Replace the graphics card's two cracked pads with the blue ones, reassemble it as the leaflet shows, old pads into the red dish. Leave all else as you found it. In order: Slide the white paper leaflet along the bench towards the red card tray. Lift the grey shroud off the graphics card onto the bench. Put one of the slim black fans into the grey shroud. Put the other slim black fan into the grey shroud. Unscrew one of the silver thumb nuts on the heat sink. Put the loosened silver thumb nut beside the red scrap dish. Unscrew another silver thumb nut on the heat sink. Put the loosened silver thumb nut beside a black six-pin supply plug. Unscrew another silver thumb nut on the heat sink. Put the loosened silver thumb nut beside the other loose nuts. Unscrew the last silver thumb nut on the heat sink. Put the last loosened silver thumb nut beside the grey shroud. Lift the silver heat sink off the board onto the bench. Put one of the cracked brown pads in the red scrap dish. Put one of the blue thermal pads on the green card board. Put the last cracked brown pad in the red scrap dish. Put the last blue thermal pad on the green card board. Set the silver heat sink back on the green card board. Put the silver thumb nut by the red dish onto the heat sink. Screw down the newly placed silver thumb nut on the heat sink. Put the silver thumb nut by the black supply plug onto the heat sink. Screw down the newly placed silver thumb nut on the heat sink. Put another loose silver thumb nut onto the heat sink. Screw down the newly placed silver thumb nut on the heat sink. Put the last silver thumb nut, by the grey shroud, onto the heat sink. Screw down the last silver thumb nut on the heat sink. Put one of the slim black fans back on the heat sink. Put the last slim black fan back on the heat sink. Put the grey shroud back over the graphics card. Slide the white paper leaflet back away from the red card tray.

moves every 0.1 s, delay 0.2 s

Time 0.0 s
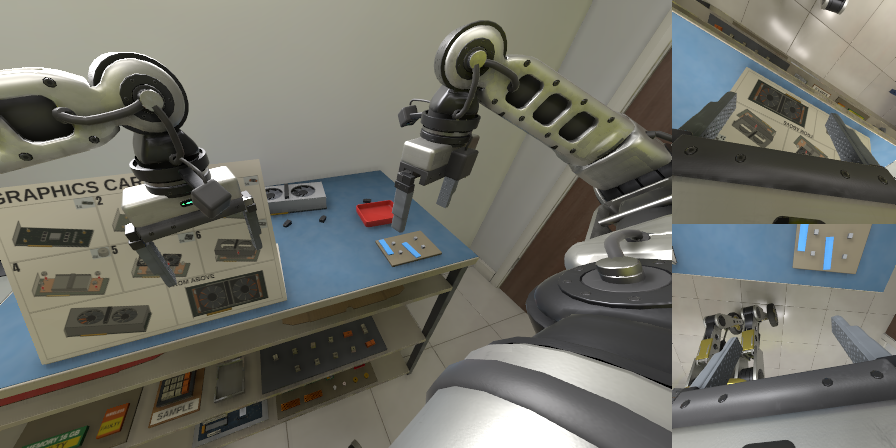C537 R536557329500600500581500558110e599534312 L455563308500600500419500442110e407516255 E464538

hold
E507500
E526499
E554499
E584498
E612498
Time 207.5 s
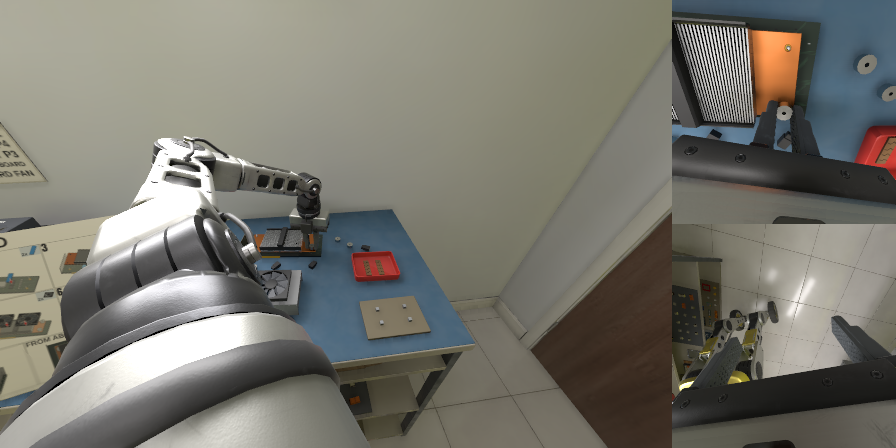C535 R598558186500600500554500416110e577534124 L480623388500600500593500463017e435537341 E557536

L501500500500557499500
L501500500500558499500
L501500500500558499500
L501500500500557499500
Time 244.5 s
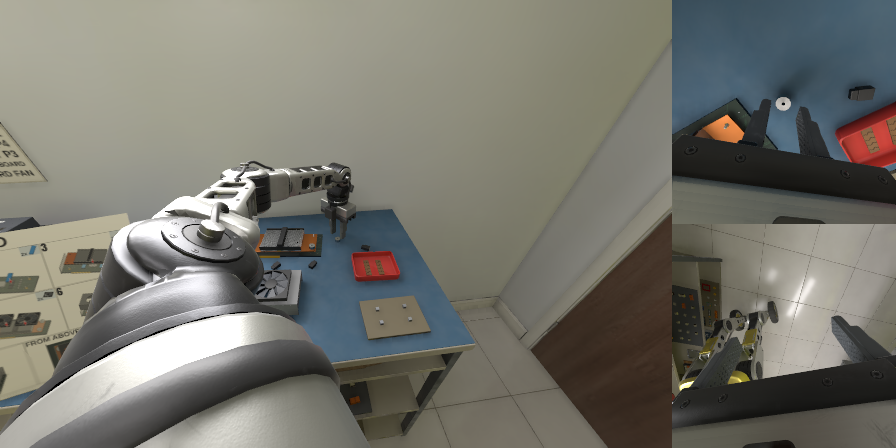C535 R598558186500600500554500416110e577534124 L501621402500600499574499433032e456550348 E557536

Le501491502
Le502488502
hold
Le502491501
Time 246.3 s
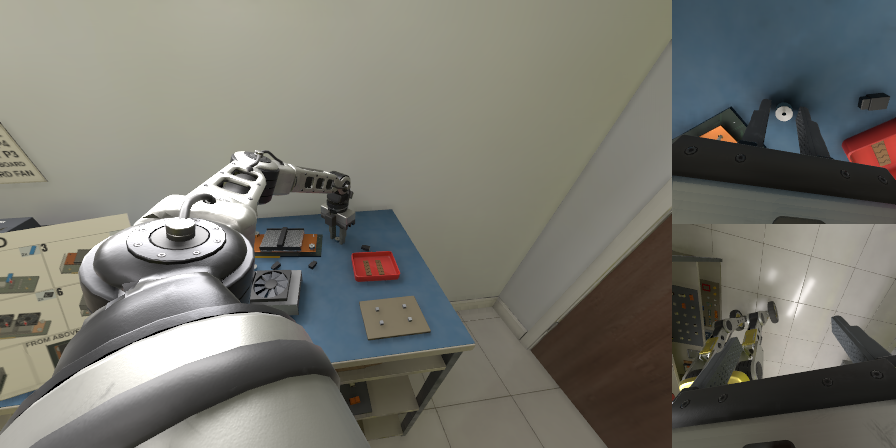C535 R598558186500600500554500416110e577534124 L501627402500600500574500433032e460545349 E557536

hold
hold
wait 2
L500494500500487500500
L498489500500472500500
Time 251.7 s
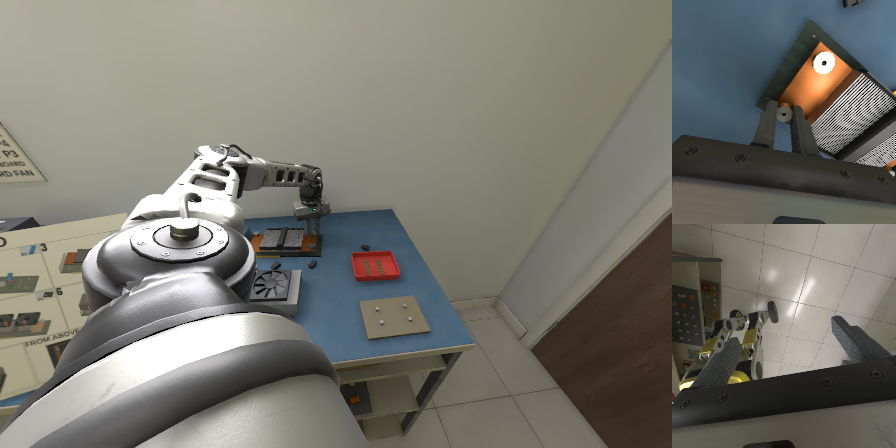C535 R598558186500600500554500416110e577534124 L480623405500600500401500485017e447541346 E557536

hold
L500500500500502500500
hold
hold
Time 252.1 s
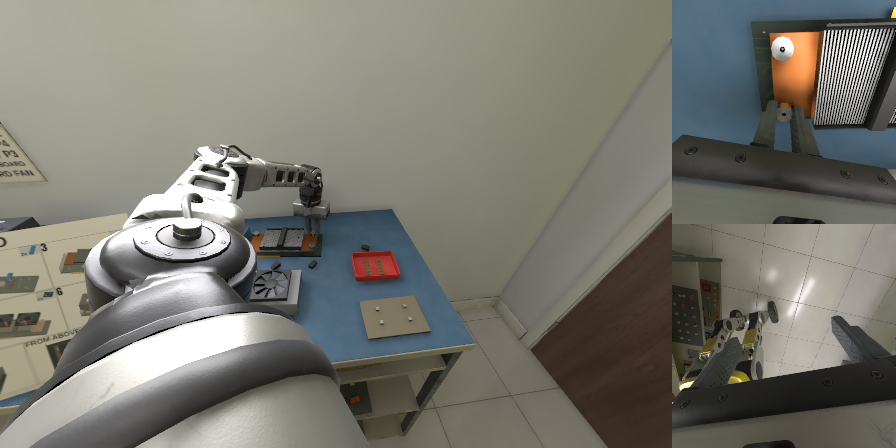C535 R598558186500600500554500416110e577534124 L480623405500600500403500525017e447541346 E557536

L500500500500475500514
L500500500500451500511
L500500500500444500500
L500500500500443500500e501497501
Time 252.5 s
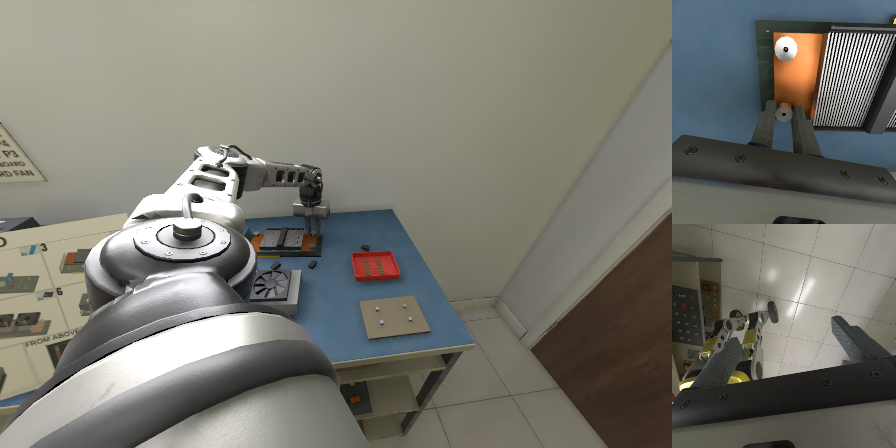C535 R598558186500600500554500416110e577534124 L480623405500600500400500499031e447542346 E557536

L500500500500442500500
L501500500500442500500
L500501500500443500500
L500500500500443500500
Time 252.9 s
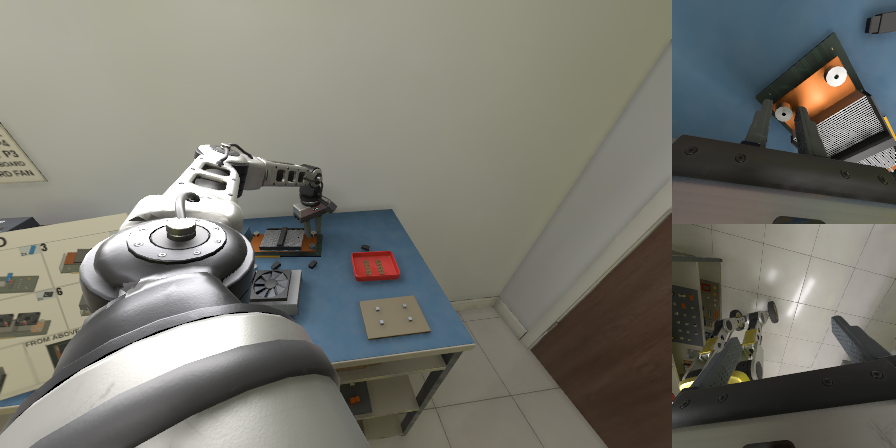C535 R598558186500600500554500416110e577534124 L480623405500600500437500423028e447541347 E557536

L500500500500443500500
L500500500500443500500
L500500500500442500500
L500500500500442500500
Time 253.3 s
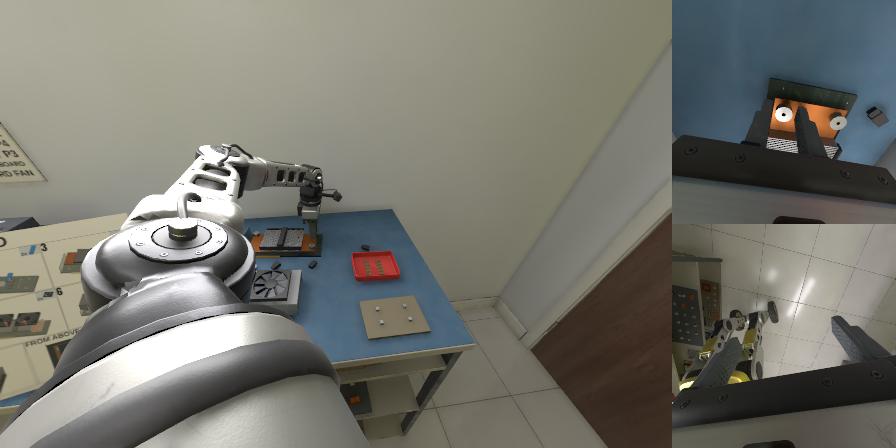C535 R598558186500600500554500416110e577534124 L480623405500600500508500400028e447541347 E557536

L499500500500443500500
L500500500500443500500e501496501
L500500500500443500500
L501500500501443500500
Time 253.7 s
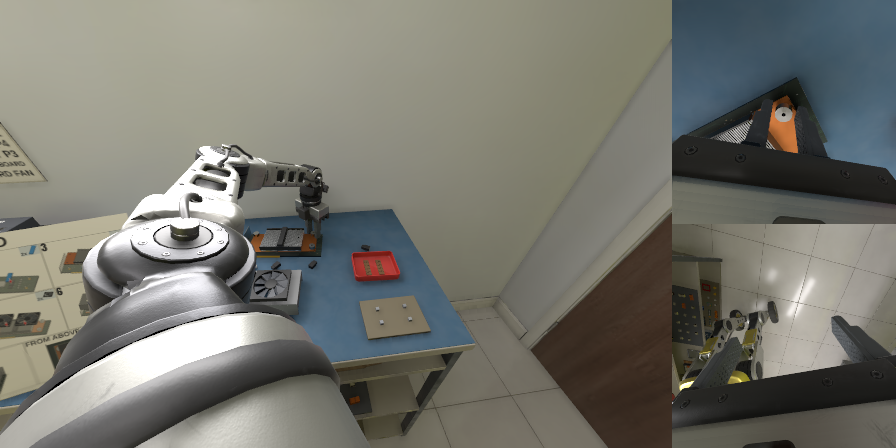C535 R598558186500600500554500416110e577534124 L480623405500600500582500443028e447541346 E557536

L499500500500442501500
L499500500500442500500
L500500500500443500500
L500500500500443500500
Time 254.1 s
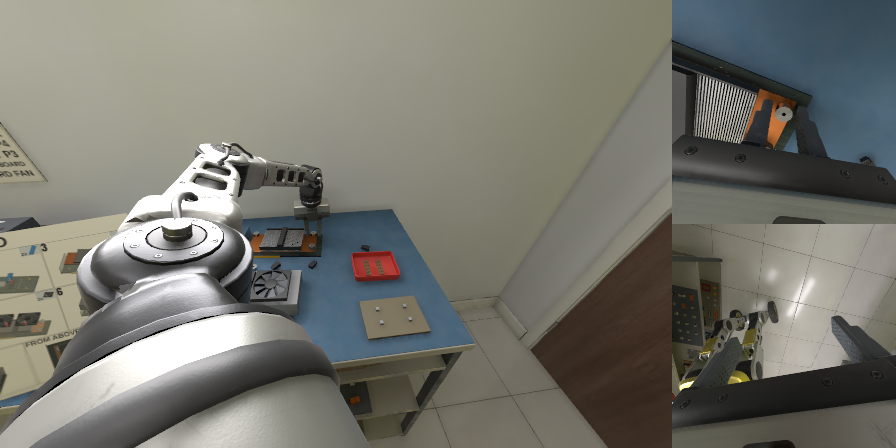C535 R598558186500600500554500416110e577534124 L480623405500600500593500538028e447541347 E557536

L501500500500443500500
L500500500500447500471
L500500500500467500500
hold
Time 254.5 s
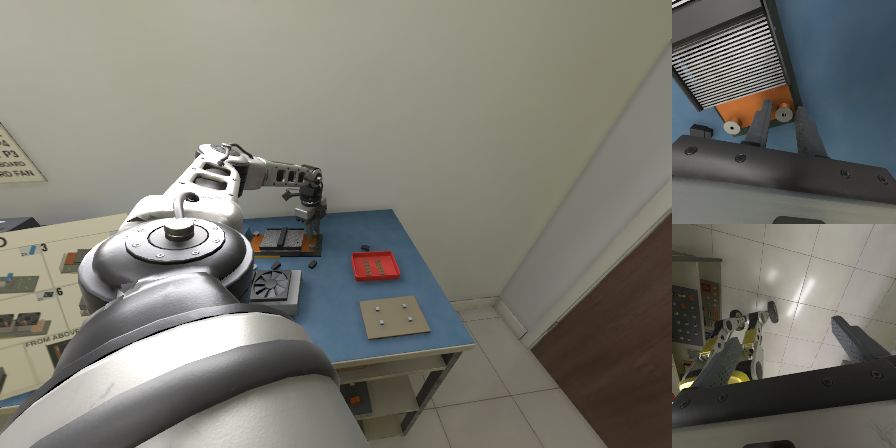C535 R598558186500600500554500416110e577534124 L480623405500600500531500595028e447541347 E557536

L500500500500498500500
L500500500500504500500
L500500500500525500500
L500500500500546500500
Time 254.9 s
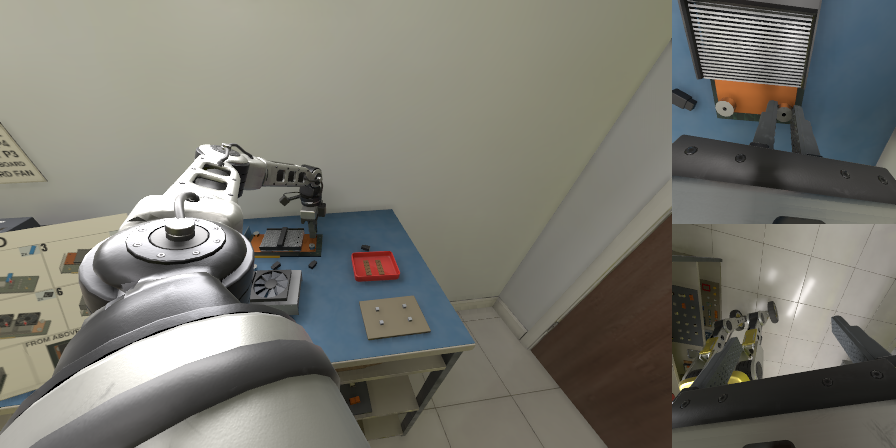C535 R598558186500600500554500416110e577534124 L480623405500600500512500599017e447541347 E557536

L500500500500555500500
L500500500500557500500
L500500500500558500500e501496501
L500500500500558500500
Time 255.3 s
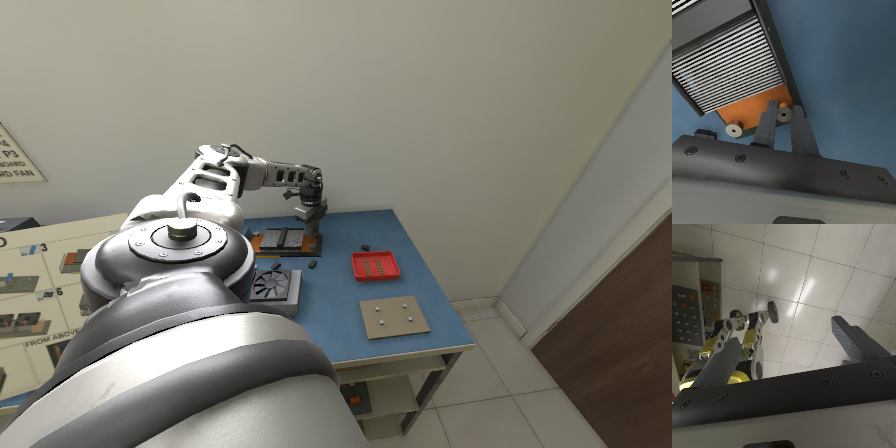C535 R598558186500600500554500416110e577534124 L480623405500600500565500576017e447541346 E557536

L500500500500557500500
L500500500500557500500
L500500500500557500500
L500500500500557500500
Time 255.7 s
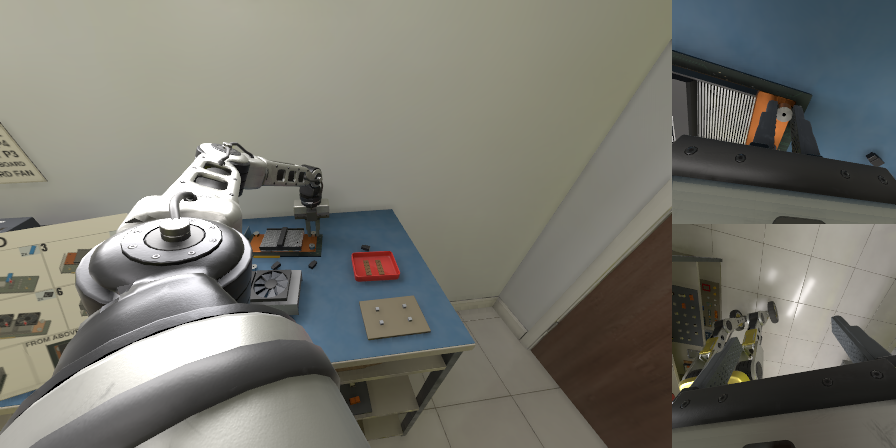C535 R598558186500600500554500416110e577534124 L480623405500600500600500498017e447540347 E557536

L500500500500558500500
L500500500500558500500
L500500500500557500500
L500500500500557500500
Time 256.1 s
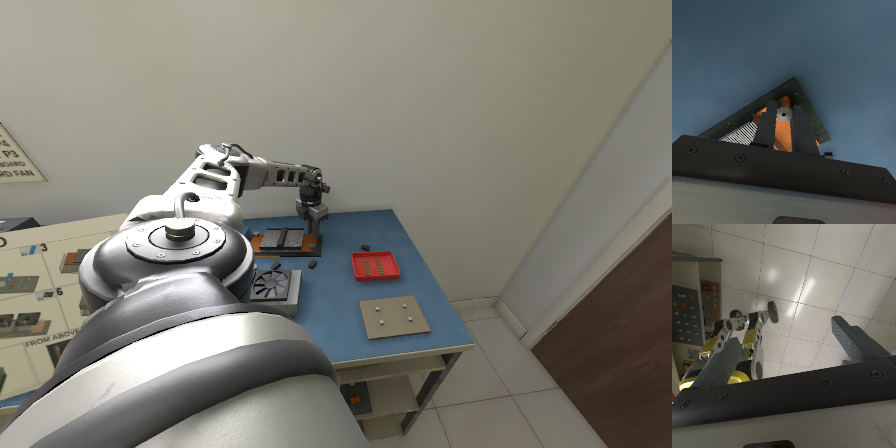C535 R598558186500600500554500416110e577534124 L480623405500600500562500422017e447541347 E557536

L500500500500557500500
L500500500500558500500
L500499500500558500500
L500499500500557500500
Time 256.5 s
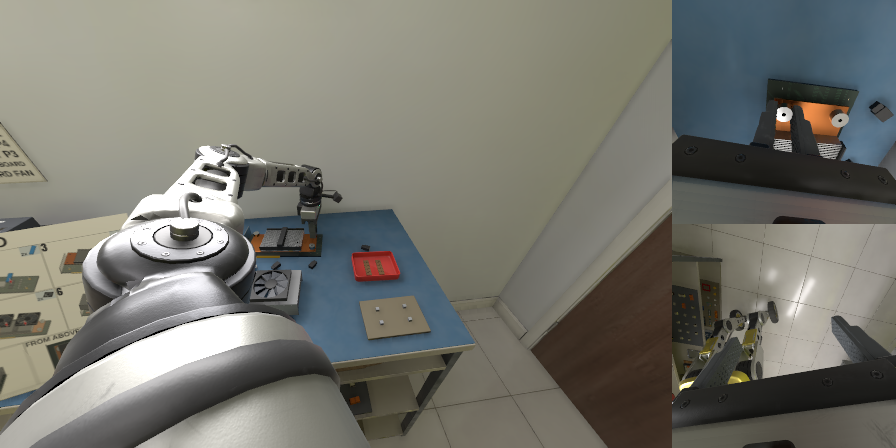C535 R598558186500600500554500416110e577534124 L480623405500600500469500405017e447541346 E557536

L500499500500557500500
L500499500500557500500e501497501
L500499500500557500500
L500499500500554500500
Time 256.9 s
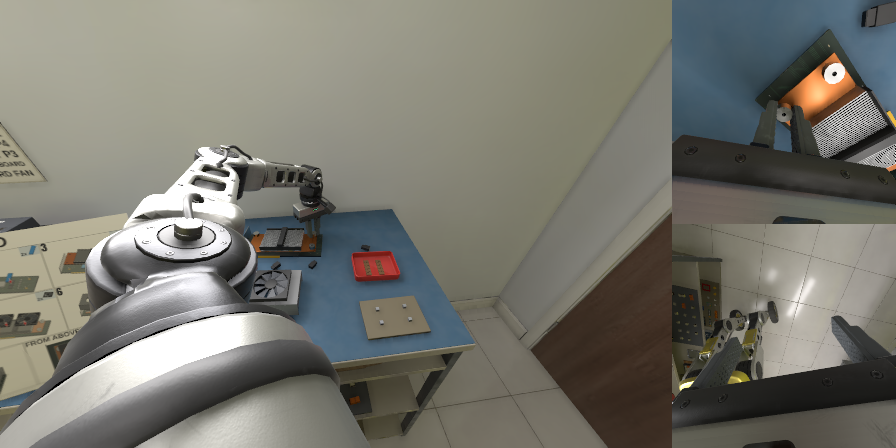C535 R598558186500600500554500416110e577534124 L480623405500600500407500464017e447541346 E557536

L500499500500533500500
L500499500500511500500
hold
hold
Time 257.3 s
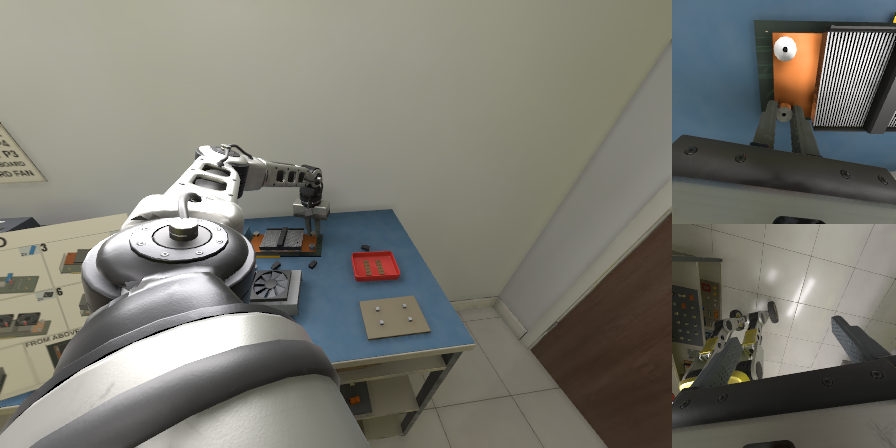C535 R598558186500600500554500416110e577534124 L480623405500600500403500524017e447541346 E557536

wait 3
L500498500
hold
hold
L500498500500476500514
L500498500500451500510
L500498500500443500500
L499500500500443500500
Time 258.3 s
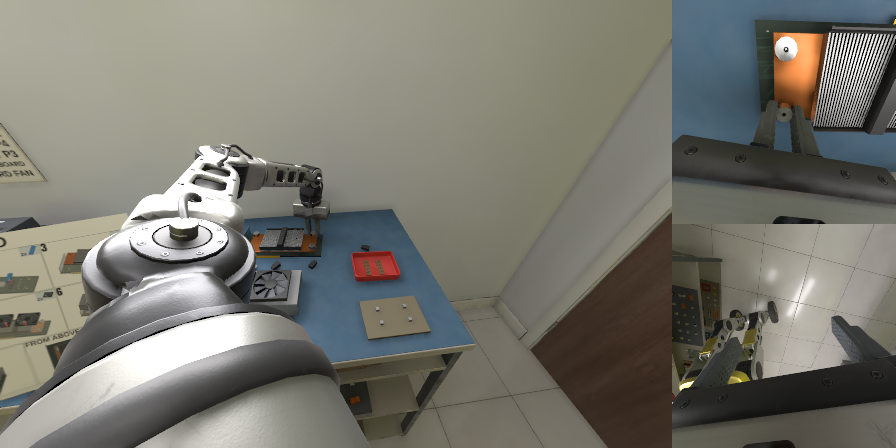C535 R598558186500600500554500416110e577534124 L480623405500600500401500510023e447541346 E557536

L500501500500443500500
L500500500500443500500
L500500500500443500500
L500500500500443500500
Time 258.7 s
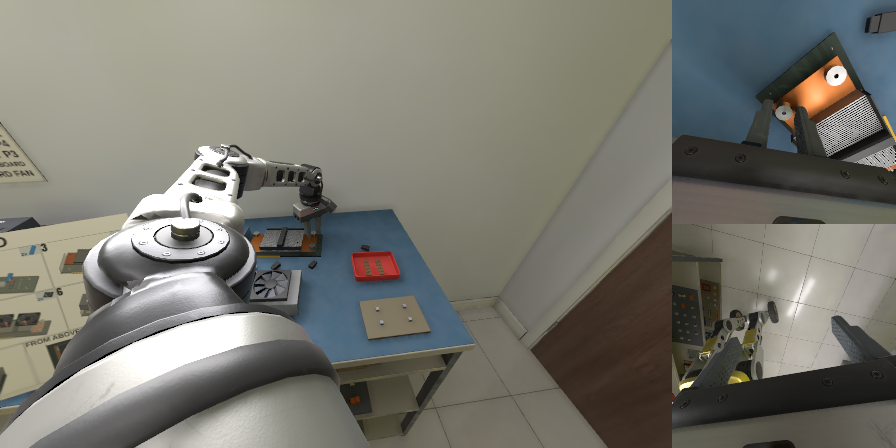C535 R598558186500600500554500416110e577534124 L480623405500600500436500423027e447541346 E557536

L500500499500443500500e501497502
L500500499500442500500
L500500500501442500500
L500501500500443500500
